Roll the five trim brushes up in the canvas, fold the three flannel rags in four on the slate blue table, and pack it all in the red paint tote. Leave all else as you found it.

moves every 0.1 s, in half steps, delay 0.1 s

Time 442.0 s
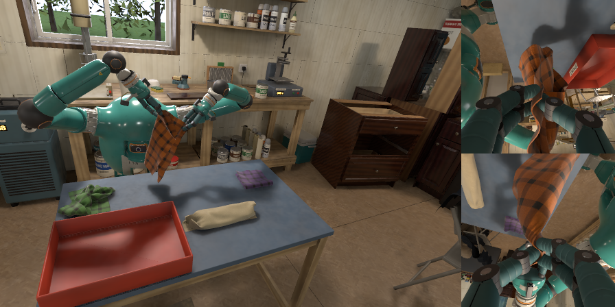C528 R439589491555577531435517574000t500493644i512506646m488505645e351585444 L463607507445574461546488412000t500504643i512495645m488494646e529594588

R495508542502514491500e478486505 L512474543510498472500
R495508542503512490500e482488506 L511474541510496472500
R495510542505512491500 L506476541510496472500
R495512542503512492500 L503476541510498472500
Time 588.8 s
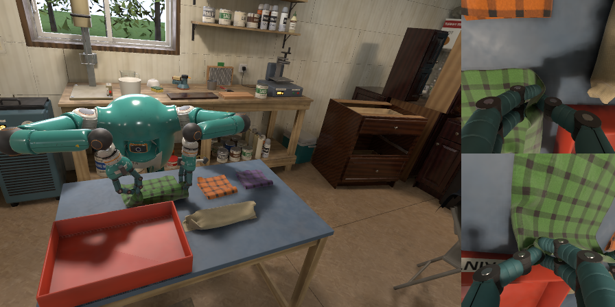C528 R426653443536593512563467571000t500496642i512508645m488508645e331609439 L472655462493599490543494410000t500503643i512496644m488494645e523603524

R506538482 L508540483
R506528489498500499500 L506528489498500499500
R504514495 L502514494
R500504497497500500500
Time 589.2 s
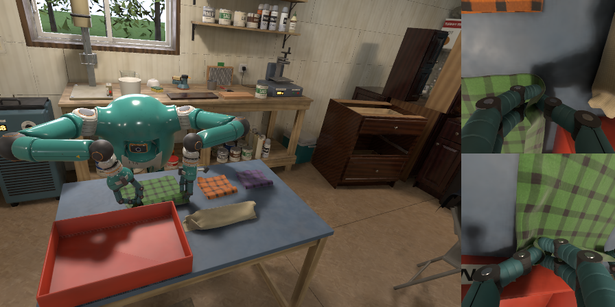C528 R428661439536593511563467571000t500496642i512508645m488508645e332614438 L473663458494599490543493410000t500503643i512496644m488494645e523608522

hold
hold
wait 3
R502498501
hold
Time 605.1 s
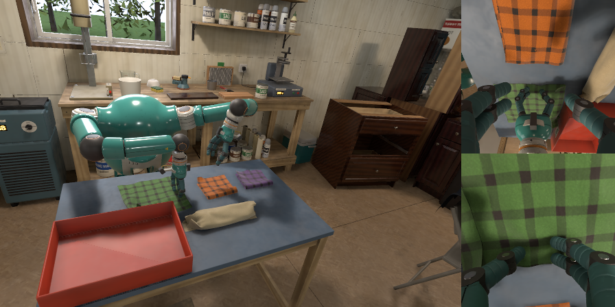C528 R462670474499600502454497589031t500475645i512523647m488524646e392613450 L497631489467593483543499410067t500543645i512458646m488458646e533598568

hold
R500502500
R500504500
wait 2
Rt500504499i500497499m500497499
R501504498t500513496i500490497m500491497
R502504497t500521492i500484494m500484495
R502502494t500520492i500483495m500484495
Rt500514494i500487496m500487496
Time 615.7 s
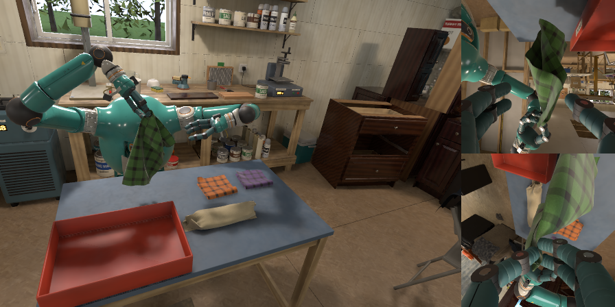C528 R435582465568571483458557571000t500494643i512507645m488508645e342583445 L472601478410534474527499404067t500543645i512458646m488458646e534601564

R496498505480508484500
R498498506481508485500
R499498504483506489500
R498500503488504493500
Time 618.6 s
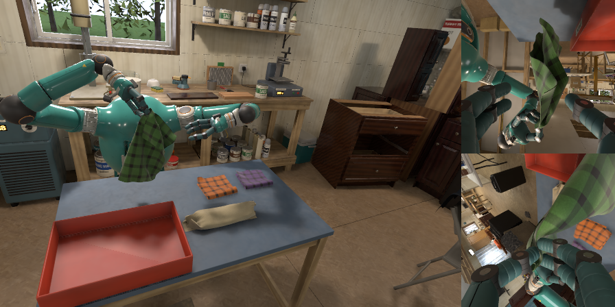C528 R434582466574558466471573562000t500494643i512507645m488508645e339582446 L472602478410534474527499404067t500543645i512458646m488458646e534601564

R499500502514516511500
R499500502517518514500
R499502502519520515500
R499502502522522515500
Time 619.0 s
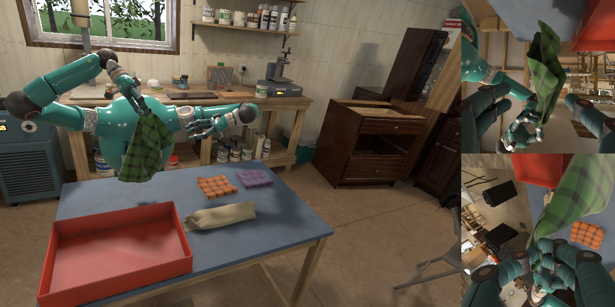C528 R434582466564569465473562574000t500494643i512507645m488508645e344578447 L472602478410534474527499404067t500543645i512458646m488458646e534601564

R499500502522522515500
R499500502520520516500
R499500502520520516500
R497502500522520515500
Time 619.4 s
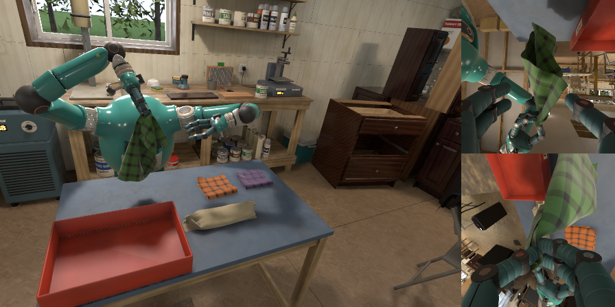C528 R433583466552579468478548585000t500494643i512506645m488508645e349574449 L472602478410534474527499404067t500543645i512458646m488458646e534601564

R497502500520520513500
R497502500519522515500
R499500502520522516500m500486493
R500500500522520515500
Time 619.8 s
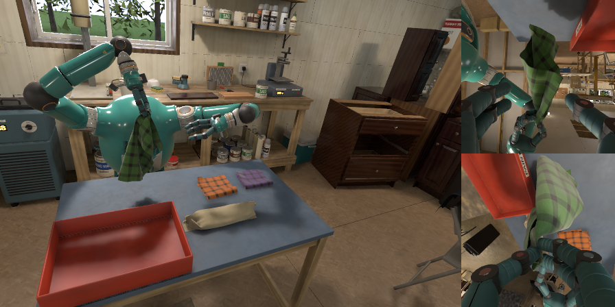C528 R432583467535590475490531595000t500494643i512506645m488507645e357571452 L472602478410534474527499404067t500543645i512458646m488458646e534601564

R500502500522520515500e518488512
R498502499520520516500e512480517
R498500499519520515500e509480517
R498500499520520513500
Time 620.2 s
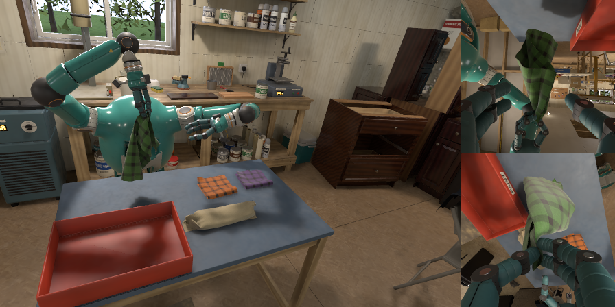C528 R432584467523596484500517599000t500494643i512506645m488507645e359568454 L472602478410534474527500404067t500543645i512458646m488458646e534601564

R498502499524518509500
R498504499528518504500
R495504496527518501500
R495502496528516500500
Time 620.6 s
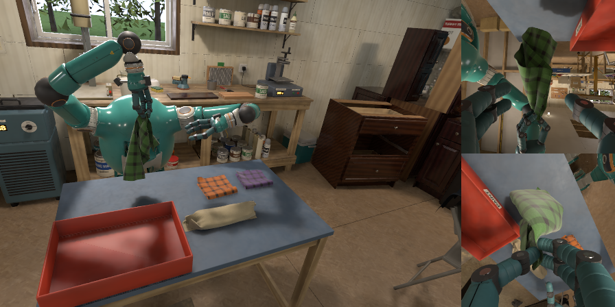C528 R431584467516599502515496599000t500494643i512506645m488507645e362569454 L472602478410534474527499404067t500543645i512458646m488458646e534601564

R497502498528516500500e490512490
R497504498528516500500
R497504498528516500500
R497504498528516500500
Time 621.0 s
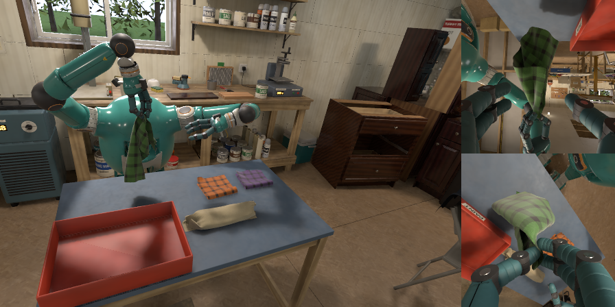C528 R430585467517597518525478594000t500494643i512506645m488507645e360571452 L472601479410534474527499404067t500543645i512458646m488458646e534601564

R497504498528518500500
R495504496530518501500
R495504496528516500500
R497504498528516500500
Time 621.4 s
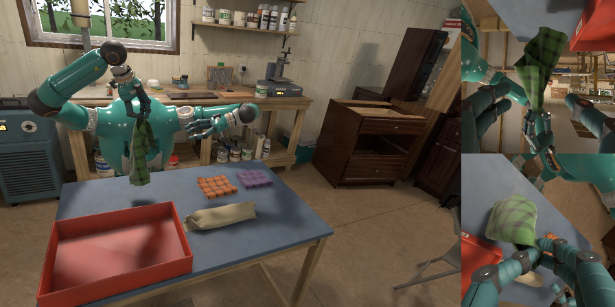C528 R430586467521591537537458583000t500494643i512506645m488507645e358576449 L472602478410534474527499404067t500543645i512458646m488458646e534601564

R497504498528516500500e482518488
R497504498528516500500
R496504499528516500500
R496504499527516501500
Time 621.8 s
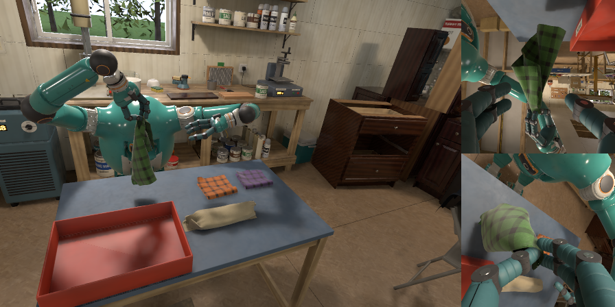C528 R429586467527580554547440565000t500494643i512506645m488507645e353582445 L472602478410534474527499404067t500543645i512458646m488458646e534601564

R497504498523512500500
R497502498516508500500
R498500499507504501500
R500500500503502500500
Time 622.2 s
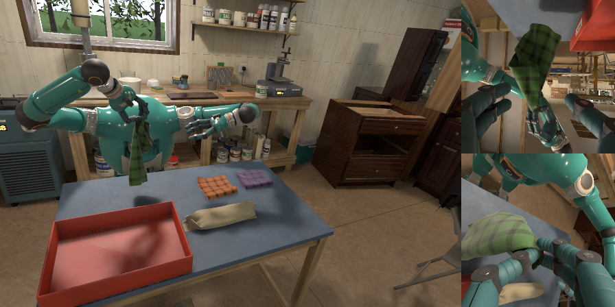C528 R428587466530573561552433554000t500494643i512506645m488507645e350585444 L472602478410534474527499404067t500543645i512458646m488458646e534601564

hold
hold
hold
hold
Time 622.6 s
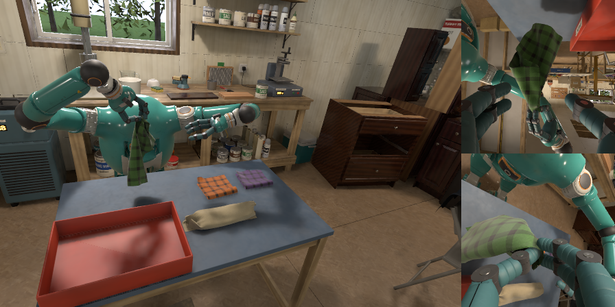C528 R429587466531573562552433553000t500494643i512506645m488507645e350585444 L472602478410534474527499404067t500543645i512458646m488458646e534601564

hold
hold
hold
hold
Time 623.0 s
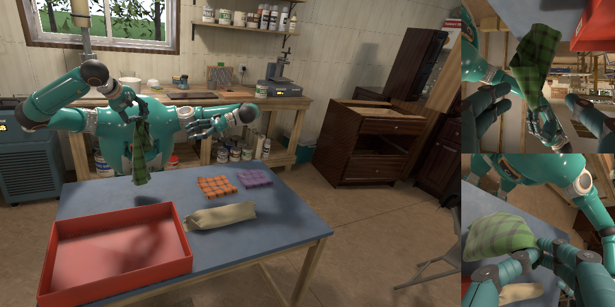C528 R429587466531573561552433553000t500494643i512506645m488507645e350585444 L472602478410534474527499404067t500543645i512458646m488458646e534601564

hold
hold
hold
hold
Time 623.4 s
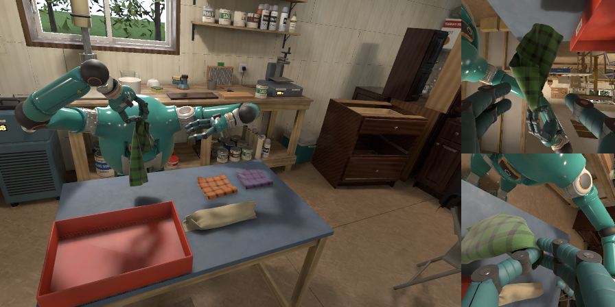C528 R429587466531573561552433553000t500494643i512506645m488507645e350585444 L472602478410534474527499404067t500543645i512458646m488458646e534601564

hold
hold
hold
hold
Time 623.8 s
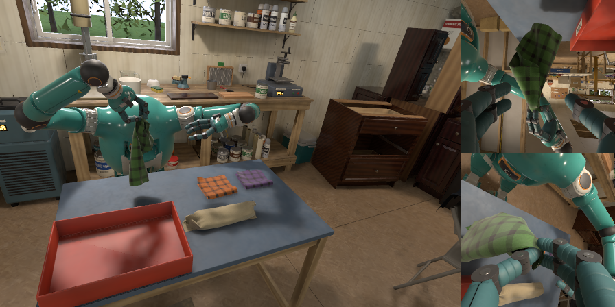C528 R429587466531573561552433553000t500494643i512506645m488507645e350585444 L472602478410534474527499404067t500543645i512458646m488458646e534601564

hold
hold
hold
hold
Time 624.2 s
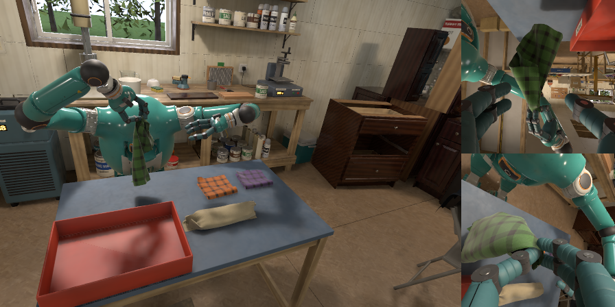C528 R429587466531573561552433553000t500494643i512506645m488507645e350585444 L472602478410534474527499404067t500543645i512458646m488458646e534601564

hold
hold
R500500500493496499500
R500498500487492497500
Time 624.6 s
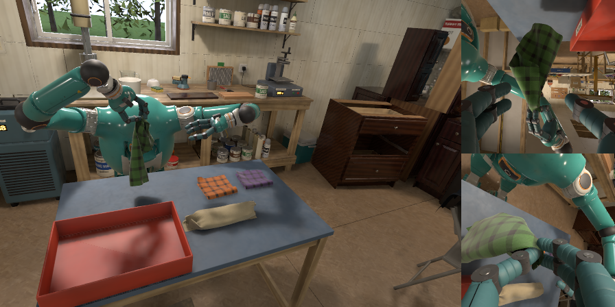C528 R429587466531573561551433554000t500494643i512506645m488507645e350585444 L472602478410534474527499404067t500543645i512458646m488458646e534601564

R502494501478488495500
R503494500474484495500
R503494500469482494500
R501496498469482494500
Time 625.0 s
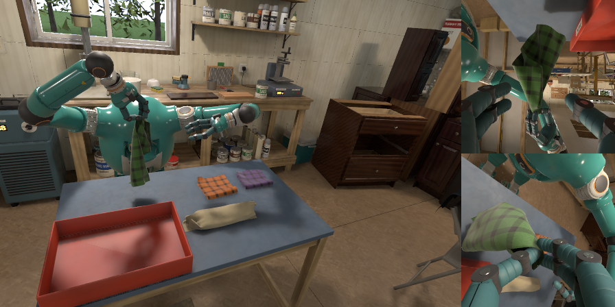C528 R429586466528581551543442569000t500494643i512506645m488507645e353582445 L472602478410534474527499404067t500543645i512458646m488458646e534601564

R502496501469482494500
R502496501469482494500
R502494501469482494500
R500494500469480494500
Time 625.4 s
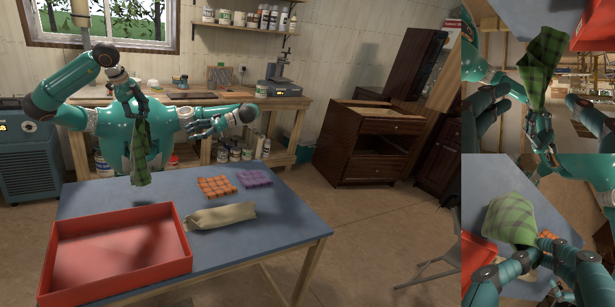C528 R429585466527591533528460588000t500494643i512506645m488507645e355578448 L472602478410534474527499404067t500543645i512458646m488458646e534601564

R500496500471482495500
R500496500471482495500
R502496501469482494500
R502496501471482492500
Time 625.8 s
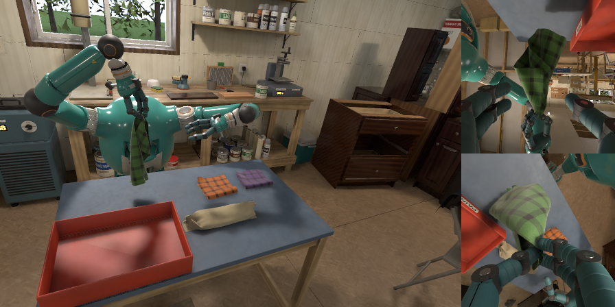C528 R429584465527595518515478596000t500494643i512506645m488507645e356576449 L472602478410534474527499404067t500543645i512458646m488458646e534601564

R500496500471482492500e489486507
R498496499469482494500
R500498500469482494500
R500498500469482494500
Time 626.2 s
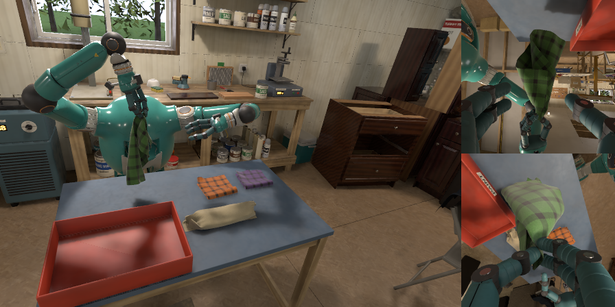C528 R429584465532595498499503600000t500494643i512506645m488507645e354573450 L472602478410534474527499404067t500543645i512458646m488458646e534601564

R498498499471482492500
R498498499471482492500
R498498499472482490500
R498498499470482489500
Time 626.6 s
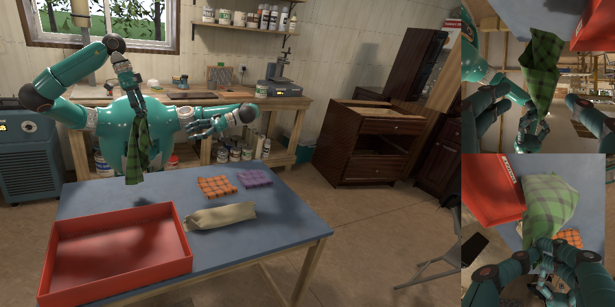C528 R429583464539590482486525596000t500494643i512506645m488507645e351573450 L472602478410534474527499404067t500543645i512458646m488458646e534601564

R497500498470484489500
R497502495472484488500e468504498
R497500495472484488500
R495502496470482489500
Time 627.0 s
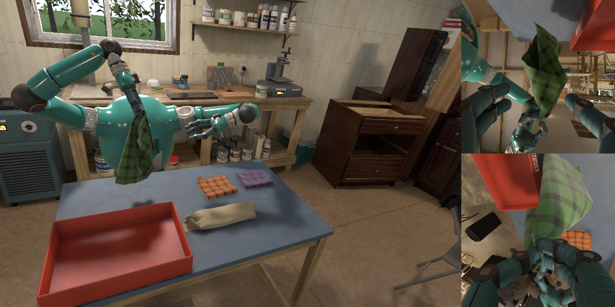C528 R429583463549582470479545587000t500494643i512506645m488507645e346574450 L472601478410534474527499404067t500543645i512458646m488458646e534601564

R497502498470482489500
R497502495472484488500
R495502493472484488500
R494502495472484490500
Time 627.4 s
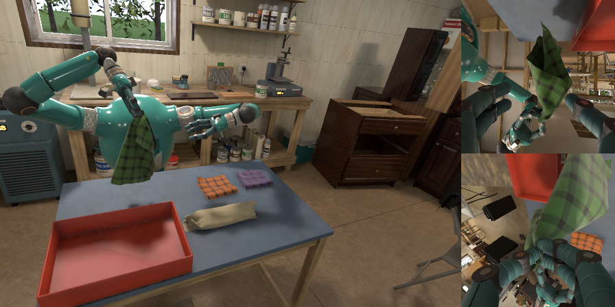C528 R429583462560569460474564572000t500494643i512506645m488507645e340576449 L472602478410534474527499404067t500543645i512458646m488458646e534601564

R494500495474488497500
R494500495475496506500
R492500497476504514500
R490500497478510521500
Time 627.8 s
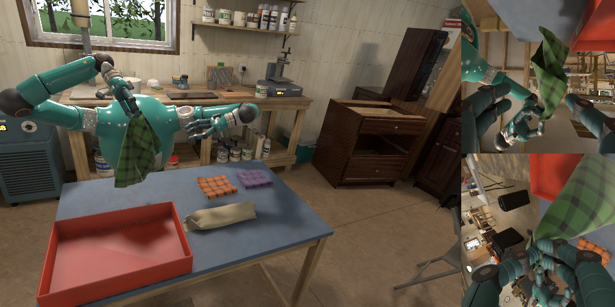C528 R427583461563560451470577556000t500494643i512506645m488507645e336578448 L472602478410534474527500404067t500543645i512458646m488458646e534601564

R490500497480514525500
R490500497479516527500
R490500497479516527500
R490498497479514527500
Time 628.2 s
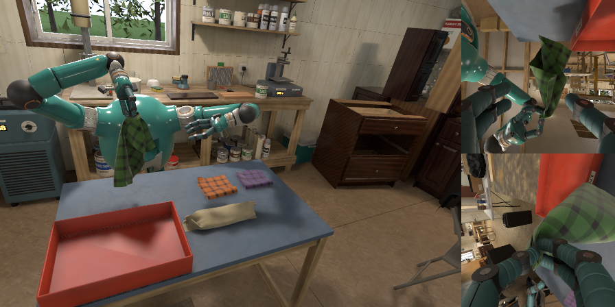C528 R424583460544561434459579546000t500494643i512506645m488507645e345570452 L472602478410534474527499404067t500543645i512458646m488458646e534601564

R491498498477512525500e531468522
R492500497479512524500e530470524
R494502498482510519500e525476520
R496502499488508516500
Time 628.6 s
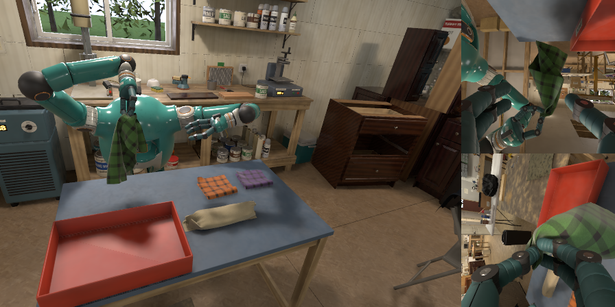C528 R422583459529557423450578538000t500494643i512506645m488507645e350565456 L472602478410534474527499404067t500543645i512458646m488458646e534601564

hold
hold
hold
hold
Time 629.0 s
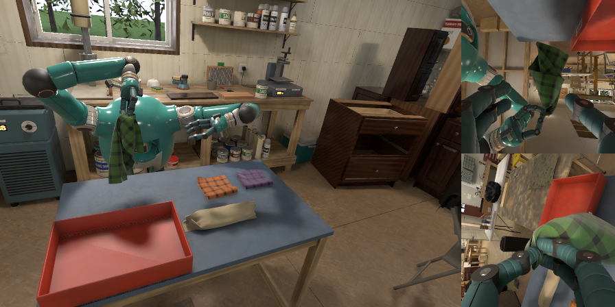C528 R422583459524555420447577537000t500494643i512506645m488507645e352563458 L472602478410534474527500404067t500543645i512458646m488458646e534601564

hold
hold
hold
hold
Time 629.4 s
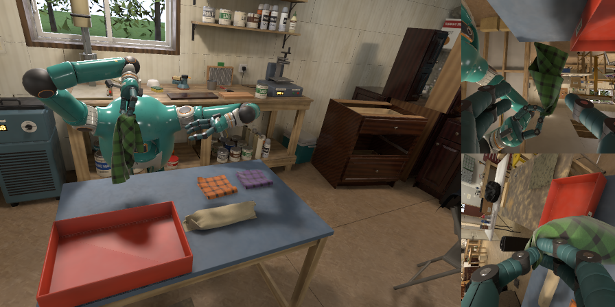C528 R422583459524555420447577537000t500494643i512506645m488507645e352563458 L472602478410534474527499404067t500543645i512458646m488458646e534601564

hold
R500500500499500502500
hold
hold
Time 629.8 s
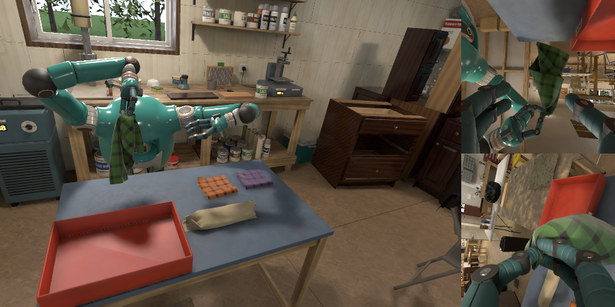C528 R422583458524555420447576536000t500494643i512506645m488507645e352563458 L472602478410534474527499404067t500543645i512458646m488458646e534601564

hold
hold
hold
hold
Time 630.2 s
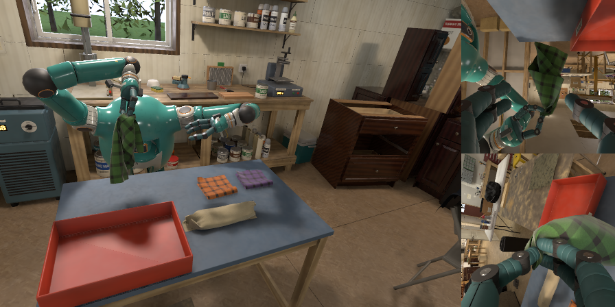C528 R422583459524555420447576536000t500494643i512506645m488507645e352563458 L472602478410534474527499404067t500543645i512458646m488458646e534601564

hold
hold
hold
hold
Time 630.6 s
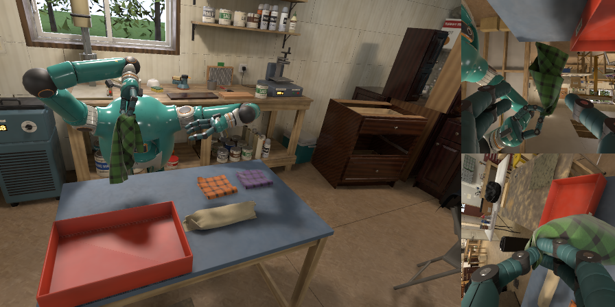C528 R422583459524555420447576536000t500494643i512506645m488507645e352563458 L472602478410534474527499404067t500543645i512458646m488458646e534601564

hold
hold
R503500500506498499500
R506498499514496498500 Lt500499500i500501500m500501500
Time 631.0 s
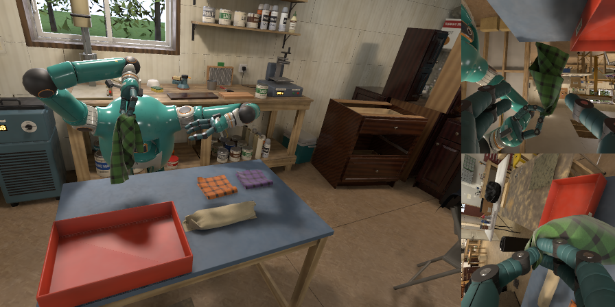C528 R422583459524556421446576537000t500494643i512506645m488507645e352563458 L472602478410534474527499404067t500543645i512458646m488458646e534601564

R507498501522494497500e488506496 Lt500495500i500503500m500503500
R510500500528492497500 Lt500497500
R512498501528492497500 Lt500494500i500505500m500505500
R512500501530492498500 Lt500499500i500502500m500502500
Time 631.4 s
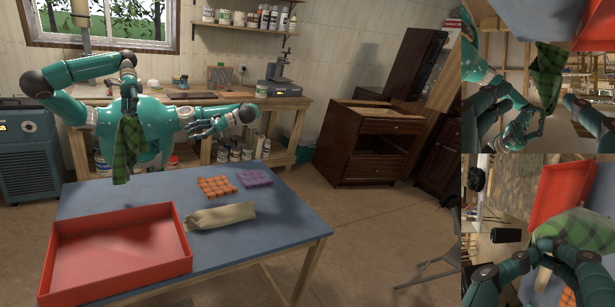C528 R424583459529569434446569548000t500494643i512506645m488507645e350565456 L472602478410534474527499404061t500539645i512461646m488461647e534601564

R512500501531492496500 Lt500496500i500503500m500503500
R511500499531492496500 Lt500499500i500501500m500501500
R513498500528492497500 Lm500501500
R512500501530492498500
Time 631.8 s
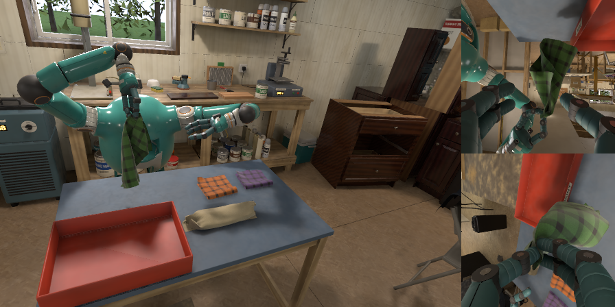C528 R426583460533580451444559558000t500494643i512506645m488507645e350567454 L472602478410534474527499404056t500536645i512463646m488463647e534601564

R512500501531492496500 Lt500496500i500503500m500503500
R511500499531492496500 Lt500498500
R511500499528492497500 Lt500494499i500504499m500505499
R512502501528492497500e502514491 Lt500499500i500503500m500503500
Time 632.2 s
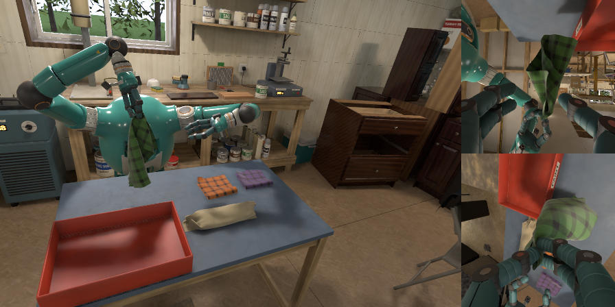C528 R429583460537588472442546567000t500494643i512506645m488507645e350571451 L472602478410534474527499404052t500534645i512465646m488465647e534601564

R512502501530492498500e502514491 Lt500496500i500503500m500503500
R513500500531492496500 Lt500500501
R513500500531492496500 Lt500497500i500502500m500502500
R513502500530492498500 Lt500499500i500500501m500500501
